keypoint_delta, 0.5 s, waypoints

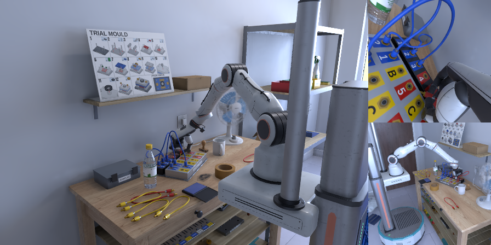R -23 598 1558, -2 99 16, -100 -1 -2, 0, tips 24 50 154, 26 81 156, 9 61 97, -14 57 86, -30 57 78. Base. Camera 641, 0 25 97, 100 0 0

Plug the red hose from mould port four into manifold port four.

R503489496500499502500499501t504529484i506472482m500501494r499503495l500502495 B500500500
